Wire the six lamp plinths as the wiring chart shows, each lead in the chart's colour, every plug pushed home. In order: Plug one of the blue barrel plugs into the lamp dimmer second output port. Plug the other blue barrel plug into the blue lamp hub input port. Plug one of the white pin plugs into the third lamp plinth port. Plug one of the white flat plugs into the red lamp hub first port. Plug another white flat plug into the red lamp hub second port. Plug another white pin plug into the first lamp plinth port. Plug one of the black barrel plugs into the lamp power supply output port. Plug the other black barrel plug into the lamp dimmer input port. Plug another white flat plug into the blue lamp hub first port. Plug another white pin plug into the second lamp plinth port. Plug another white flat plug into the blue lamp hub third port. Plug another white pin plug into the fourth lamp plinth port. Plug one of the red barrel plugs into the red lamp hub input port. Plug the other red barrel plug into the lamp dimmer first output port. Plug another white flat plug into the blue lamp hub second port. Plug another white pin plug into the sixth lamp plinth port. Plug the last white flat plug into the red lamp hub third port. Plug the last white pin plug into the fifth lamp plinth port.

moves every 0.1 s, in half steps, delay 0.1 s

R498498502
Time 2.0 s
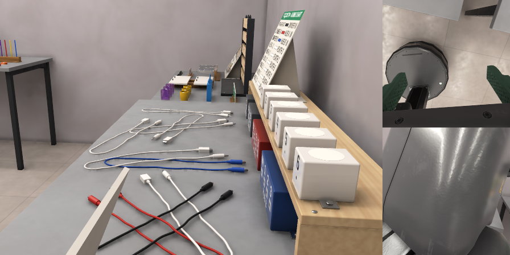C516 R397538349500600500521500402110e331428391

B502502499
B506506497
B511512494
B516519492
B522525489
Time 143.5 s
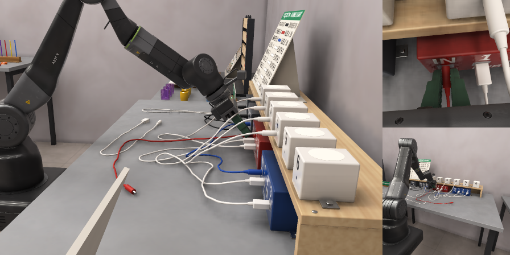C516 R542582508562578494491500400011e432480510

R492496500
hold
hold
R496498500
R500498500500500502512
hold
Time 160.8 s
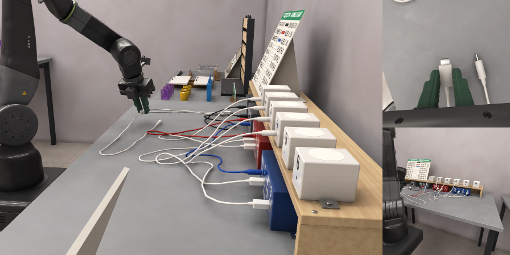C516 R458581569517589541593500463017e389465511

hold
R501490480502506500500
R500476456502512498500
R500462428500518498500
R501454406498524500500
R506450394498528500500
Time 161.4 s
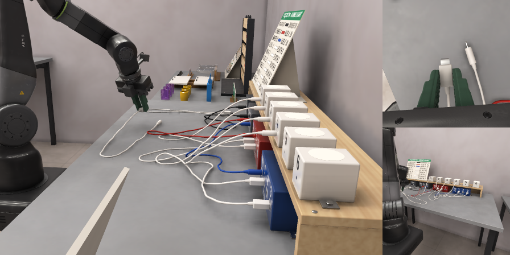C516 R459575557522589540588500453017e379463501

R508450388498528500500
R510452386498530500500
R512456384498530500500
R516460383498530500500
R520464381498532502500
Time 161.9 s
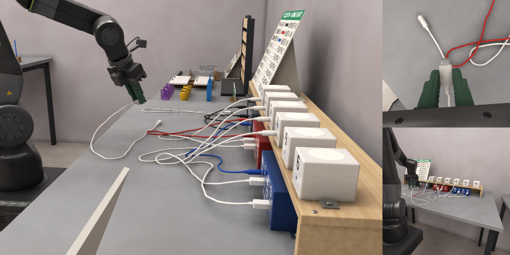C516 R461560523533589532570500428017e361464493

R524470381498532502500
R530474381498530500500
R534482380498530500500
R538490380498530500500
R544496382498530500500
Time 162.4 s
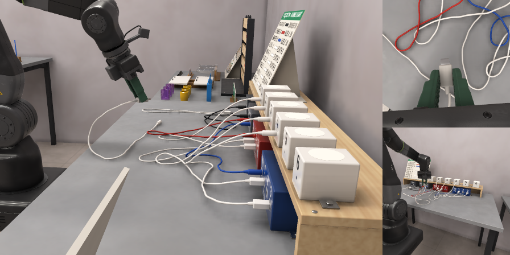C516 R468554493540589522549500413017e364464498

R550504384498530500500
R556514387496528500500
R560524391496528500500
R564530395498526500500
R565534399498526500500
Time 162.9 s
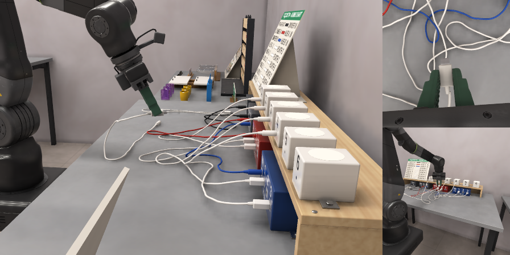C516 R484559459544589509522499402017e386464494

R567536399498526500500
R567538401500524500500
R567538401500524500500
R569538403498524500500
R575540412498520498500
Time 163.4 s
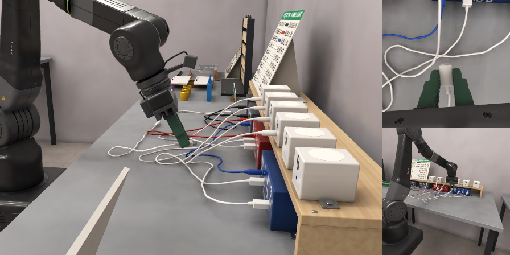C516 R502569432544590499499499400017e411471480

R584544424498514498500
R589546443498508500500
R588544461
R571534480
R548522493
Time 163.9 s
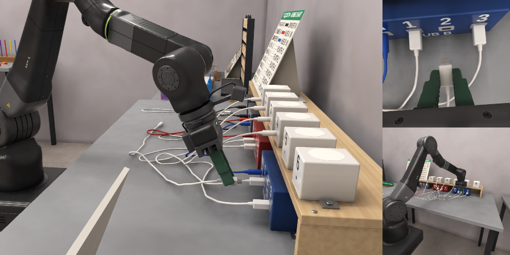C516 R523580417544590495492499400017e433484469

R524508499
hold
hold
hold
R500500502
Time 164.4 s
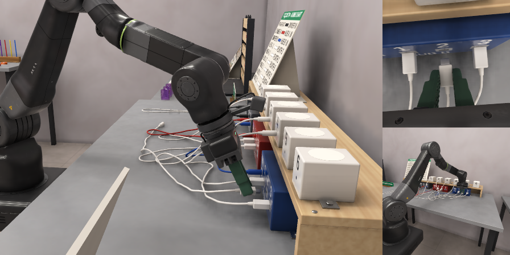C516 R528582417544590495492499400017e435486469

hold
hold
R498498504
hold
hold
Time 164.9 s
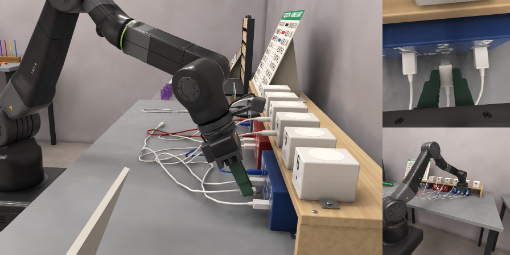C516 R528582417544590495492499400017e435486469

hold
R508498500
R516498499
R520498499500502500500
R520498501
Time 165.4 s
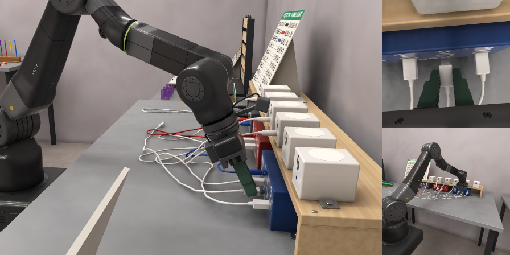C516 R531582417544590495491499400017e438488468

R520498501500500498500
R520498501
R518498499
R510498501
R500498502
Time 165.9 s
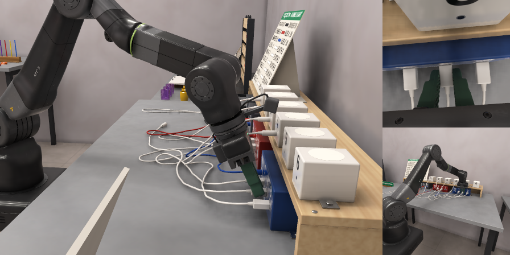C516 R533582416543590495491499400017e440490468

R494498502
R492498502
hold
hold
R498498504
R500498504500500502511
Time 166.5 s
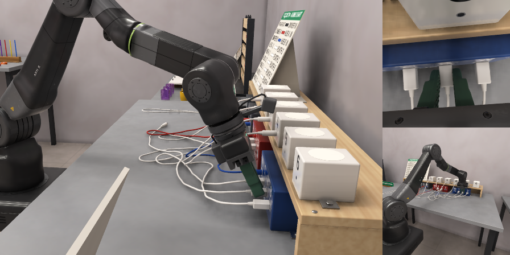C516 R533582416545589495491499400017e439489468

hold
R500498502
R500498502
R498494502
R488478503
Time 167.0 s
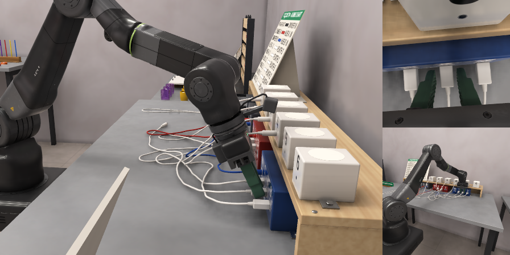C516 R534582417544590495491499400028e439489468

R474460505
R451448515500496498500
R428448530500492500496
R414454546500490500500
R409464559500488500495
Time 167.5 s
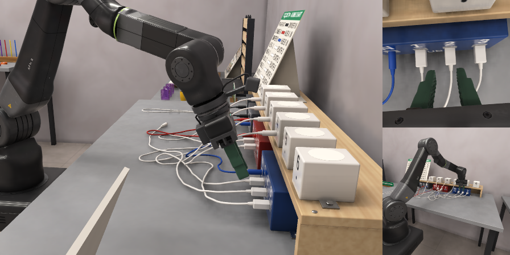C516 R521571421545589496495499400028e424477474

R414474576500482500500
R427482590500476502500
R446490605500472502500
R462494614502470502500
R470498619502468502500
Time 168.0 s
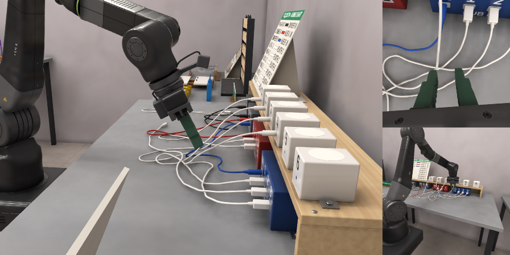C516 R502565445545589505515498401023e405468487

R472500619502468500500
R472500619502468500500
R472500621502466500500
R474500621500466500500
R474498619500468500500
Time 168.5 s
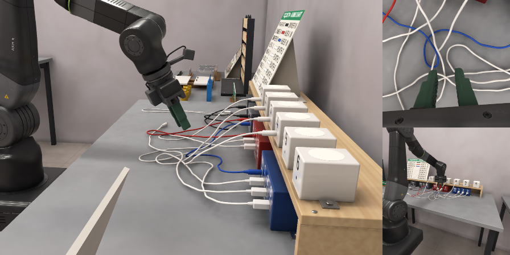C516 R494565478541589519545499411023e394465495

R472498619502468500500
R470500619502468502500
R472500619502468502500
R472500619502466500500
R472500619502466500500
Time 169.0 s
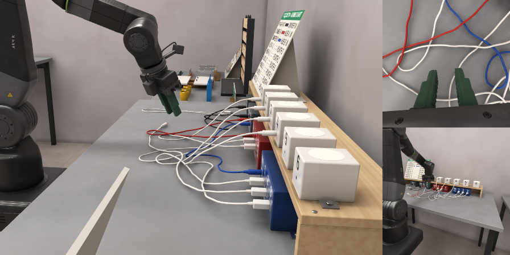C516 R486565514532589531572499430023e388464499

R472500619502468500500
R470504617502468500500
R468512614502468500500
R469526603502472500500
R471538587502476500500
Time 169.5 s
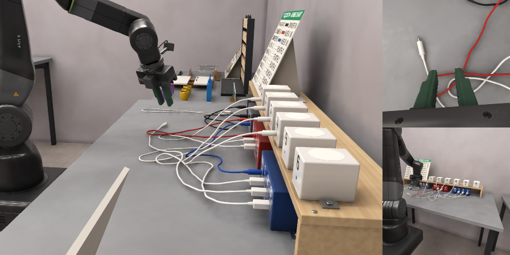C516 R479567542522589539588499452023e390464504

R479542557502484500500
R488536529502492502500
R495520512
hold
hold
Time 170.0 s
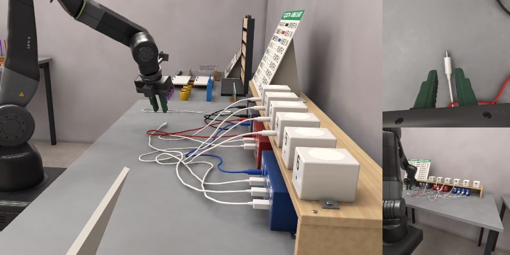C516 R475576553517589542592500461023e394465508

hold
hold
hold
R498498496
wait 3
R504518506
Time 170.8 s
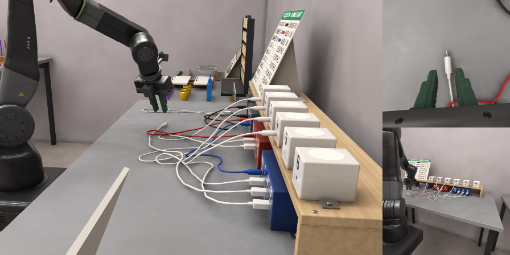C516 R475576553517589542592500461023e394465508

R507538512
R507548514
R505548512
R504540508500498498500
R502528504
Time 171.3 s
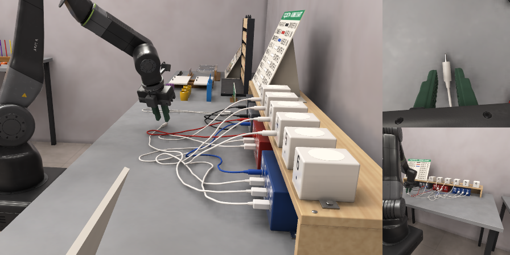C516 R476587556517589542592500461023e404468513

R500512500500500500500
hold
R498498498
R498500500500500500485
hold
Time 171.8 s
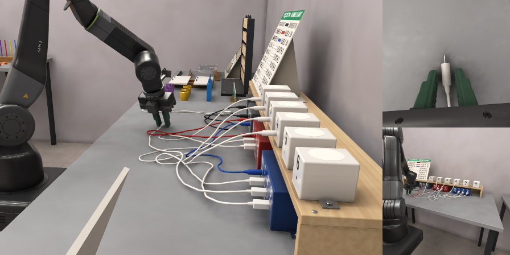C516 R477590557517589542592500461023e405469514

hold
hold
hold
hold
R498494498500500500497
R498480498
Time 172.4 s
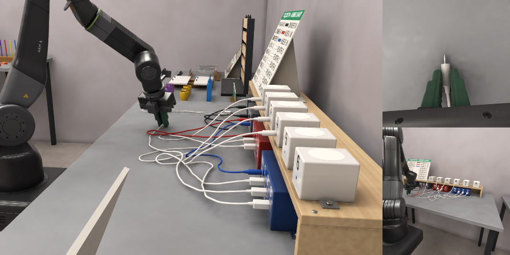C516 R477589557517589542592500461010e405469514

R496464498
R494460496
R496466494
R498480496
hold
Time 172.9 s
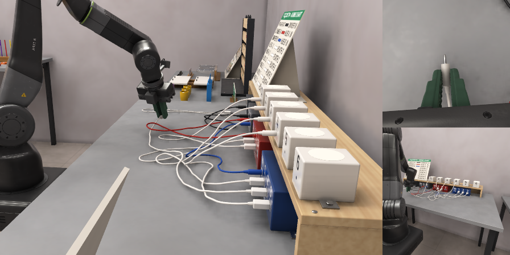C516 R476581556517589542592500461010e399466511

hold
hold
R487496487500510500500
R471492474500522500500
R452488455500538500500
R439486437498550500500
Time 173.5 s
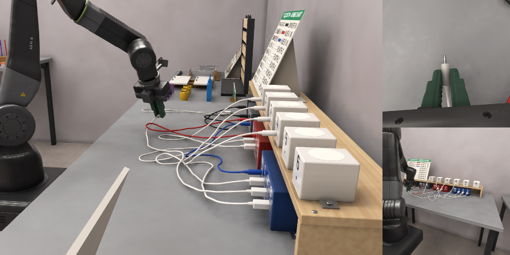C516 R472580552522589539587500451010e390464507

R436484419498556500500
R441482401500558500500
R456482390500556500500
R470482382498550502500
R486482377498542502500
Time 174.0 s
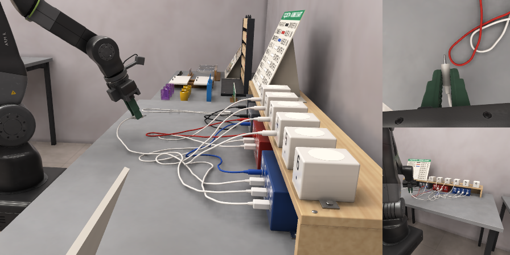C516 R457575526539589523550500414010e364464491

R498482376498536500500
R506484376498532502500
R512484376498528502500
R514484377498528500500
R515484375498528500500
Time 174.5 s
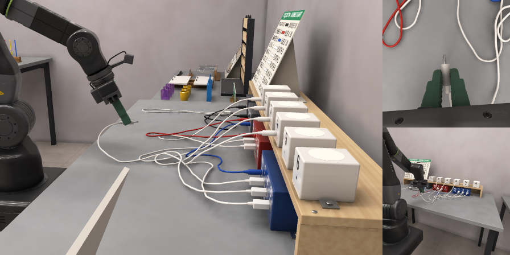C516 R457570493543590510521500402010e356465496

R519484375498526502500
R524484377498524502500
R534484382498520502500
R544486384498518502500
R554486387498514500500
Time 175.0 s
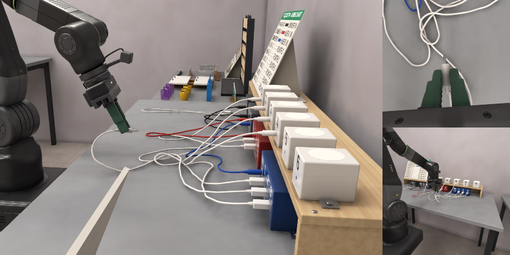C516 R463566459543590500499500400010e372463498

R560488391498510500500
R569488397500508500500
R577488404500506500500
R581490408
R581490412
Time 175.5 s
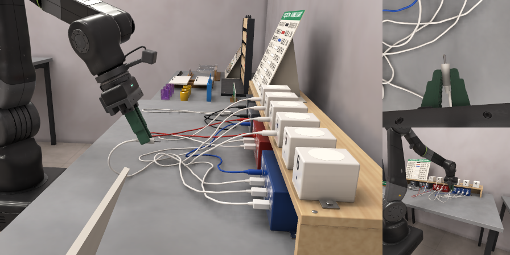C516 R481563431543590497491501400010e396466485

R583490412
R583490414
R583490414
R583490414
R580490416
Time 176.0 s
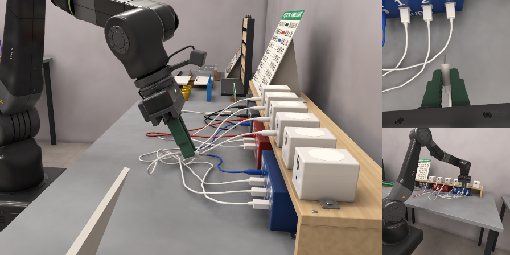C516 R504560406543590497491501400010e419477467

R580490418
R578490426
R571494440
R558496463
R543500482
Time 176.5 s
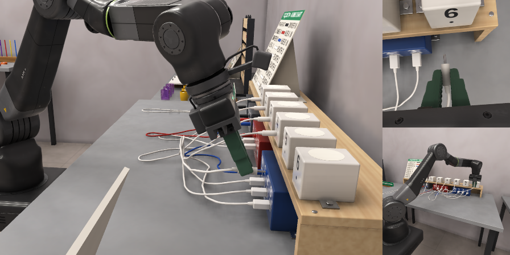C516 R527559385542590497491501400010e437494453

R522498495
hold
hold
hold
hold
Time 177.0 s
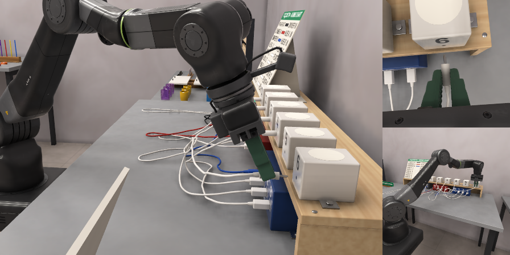C516 R530559384543590496491500400010e439497452

hold
hold
R498496504
hold
hold
hold
hold
hold
hold
R498498502
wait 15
R506498500498500498500
R514500501
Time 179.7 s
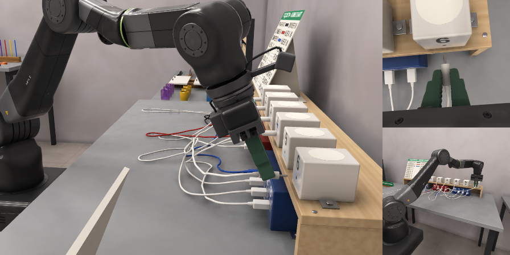C516 R530559384543590496491500400010e439497452

R518500501
R518498501
R516498501
R518498501500500498500
R522496501
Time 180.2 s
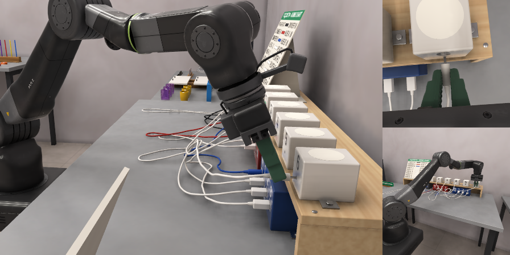C516 R535559384543590496491500400010e443501451

R520496501
R518498501
R514498501
R502498502
R490498503
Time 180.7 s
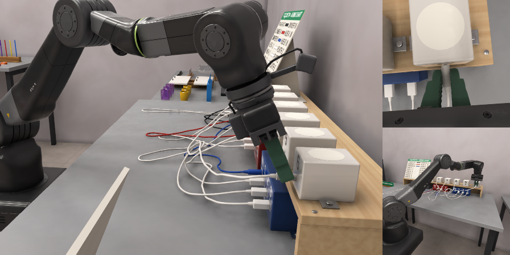C516 R537559383544590496491500400011e444503451

hold
R490496503
hold
hold
R496496504
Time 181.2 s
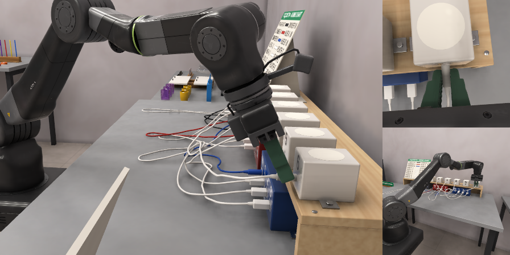C516 R537559383545589496491500400011e443501451

R500496504500500502512
hold
hold
hold
R498494502
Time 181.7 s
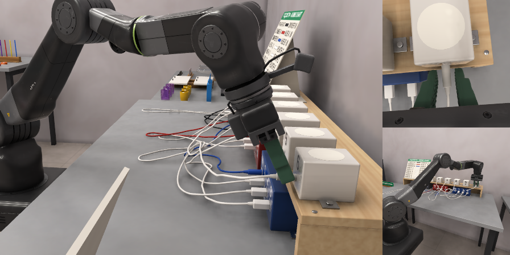C516 R537559384544590495491500400023e444502451

R488478503
R480462509
R474456533
R477460561500502502497
R481472589500504504500
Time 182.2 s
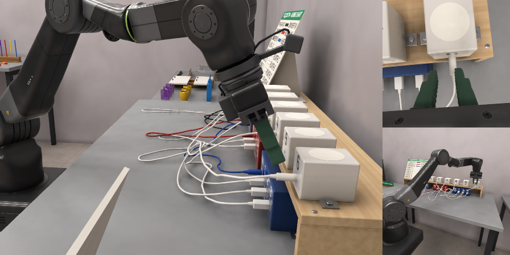C516 R532551391544590495490500401023e438493457

R484488609502506506500
R488494620502506506500
R488494620500506506500
R486494619500504506500
R486492619502504504500
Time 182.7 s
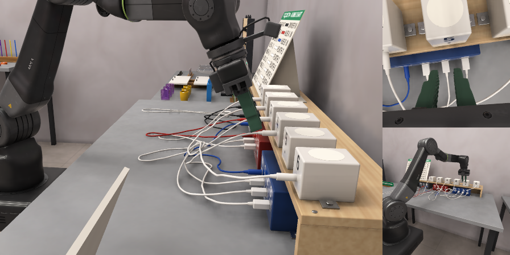C516 R529549422539592493485499401020e429480475

R488492620502506504500
R488494620502506506497
R488496620502506506500
R488498620502506504500
R488500620502504504500
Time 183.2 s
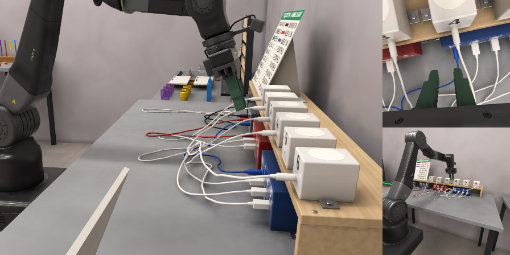C516 R527548456535594492479500402020e421473490

R486502619502504506496
R486506617502506506500
R488506618502506504500
R488508618502504504500
R486512617502504504500
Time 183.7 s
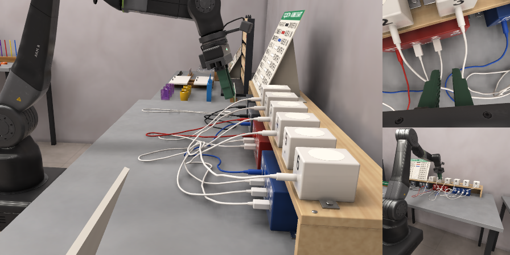C516 R524549489530595491474499404016e417471502

R488514618504506504500
R488514618504506504500
R488518618502504504500
R486520615502504504500
R486522615504506506500
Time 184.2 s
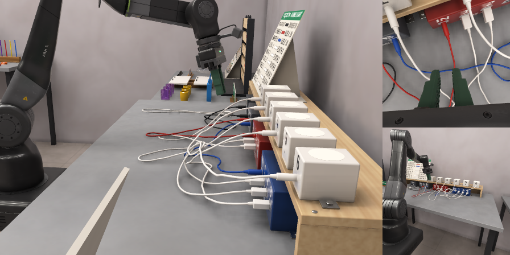C516 R521555522525596491469499405016e418473513

R488522616504506506500
R488526616502504504500
R488528614502504504500
R486528613504506504500
R486528613504506504500
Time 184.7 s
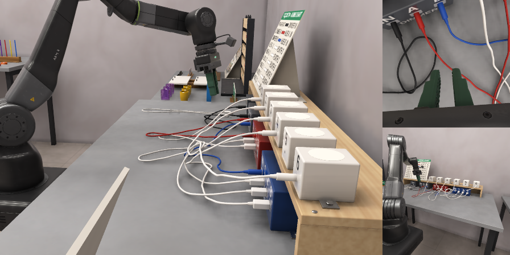C516 R518562555520598491463499407016e424479527

R488528614504504504500
R488530612502504504500
R488530612502506502500
R488528612504506502500
R486528605504504504500
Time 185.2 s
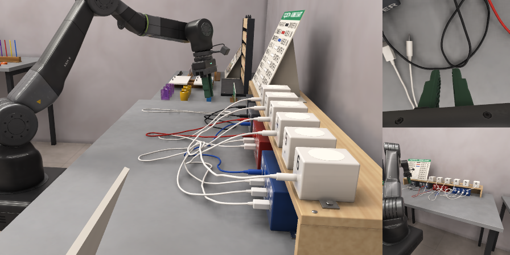C516 R516571587516598492458499409016e429491545

R489528596504504504500
R492530568
R494528538502502502500
R497514514
R498502502
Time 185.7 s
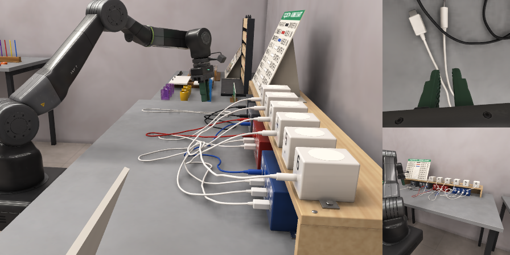C516 R514579603513599493456499410016e432500555

hold
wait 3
R498498496
hold
R498498496
hold
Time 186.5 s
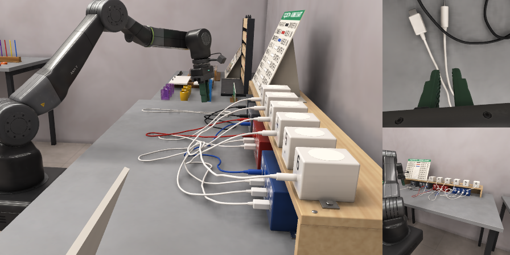C516 R514578603513599493456500410016e432500555

hold
hold
R504514496
R512532493
R515542491
R512542493
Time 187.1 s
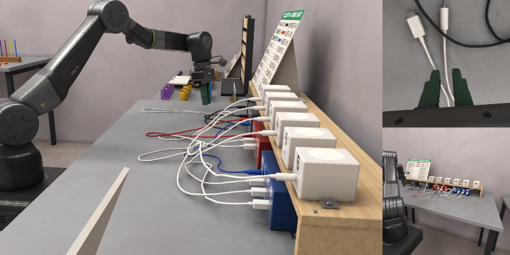C516 R516583602513599493456500410016e435502556

R506534494
R502524496500500498500
R498512498
hold
hold
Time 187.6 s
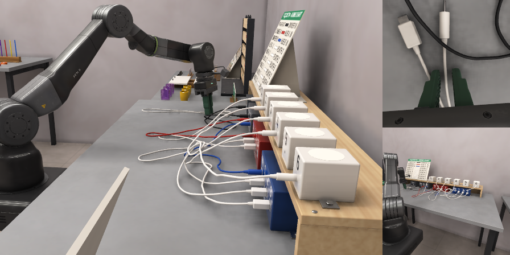C516 R518591601514599493456500410016e436504556

R498500500500500500484
hold
hold
hold
hold
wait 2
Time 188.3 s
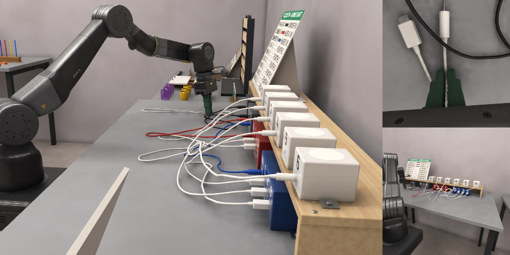C516 R517591601514599493456500410003e436504557

hold
R482498497500496500500
R462494496500492500500
R446492495500490502500
R444490493500488500500
R440492493502488500500
